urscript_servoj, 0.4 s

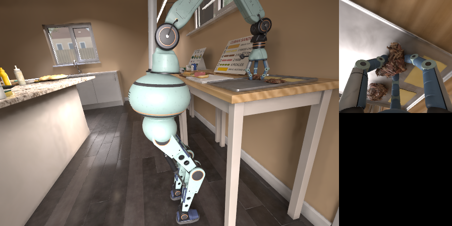R joints 6 31 107 1 36 -3, 463 -54 900, -1 0 -100, 100 -9 -1, 41, tips 0 -27 148, 25 15 147, -26 16 147. Torso joints 289. Base. Camera -184 -825 1028, 16 93 -32, 98 -20 -9
servoj([0.1130, 0.5336, 1.8643, 0.0237, 0.6297, -0.0453])
rq_move(181)
set_thumb([0.000, -0.027, 0.148])
set_index([0.025, 0.015, 0.147])
set_middle([-0.026, 0.016, 0.147])
set_torso([0.289])
set_base([0.000, 0.000, 0.0000])

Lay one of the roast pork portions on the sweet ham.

servoj([0.1135, 0.5390, 1.8669, 0.0266, 0.6165, -0.0485])
rq_move(229)
set_thumb([0.000, -0.013, 0.144])
set_index([0.012, 0.007, 0.143])
set_middle([-0.013, 0.008, 0.143])
set_base([0.000, 0.000, -0.0003])
